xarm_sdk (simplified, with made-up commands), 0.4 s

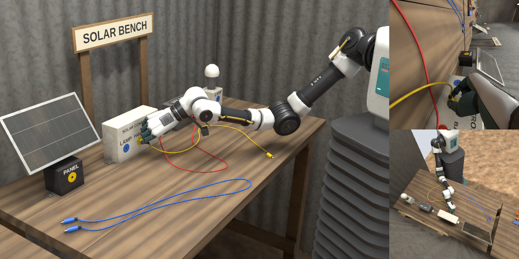R 638 -463 904, 35 -65 -68, 88 48 0, 0, tips 17 38 124, 17 59 126, 7 45 62, -10 43 56, -22 42 51. Base. Camera 1098 806 1539, -41 -82 -40, -90 45 2
arm.set_servo_cartesian([638.0, -463.1, 904.0, 179.7, 47.5, 118.3])
arm.set_gripper_position(0)
arm.move_thumb(17.2, 38.3, 124.2)
arm.move_index(17.0, 59.3, 125.7)
arm.move_middle(6.7, 44.7, 62.4)
arm.move_ring(-10.3, 43.0, 55.9)
arm.move_little(-22.1, 41.8, 51.0)
base.move(0.0, 0.0, 0.0)

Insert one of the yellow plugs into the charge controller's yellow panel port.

arm.set_servo_cartesian([638.9, -468.6, 903.2, 180.1, 47.8, 118.4])
arm.move_thumb(18.7, 67.7, 110.3)
arm.move_index(22.2, 29.2, 110.6)
arm.move_middle(6.6, 44.6, 62.9)
arm.move_ring(-10.4, 43.1, 55.4)
arm.move_little(-21.5, 40.9, 51.6)
base.move(0.1, -0.1, 0.0)
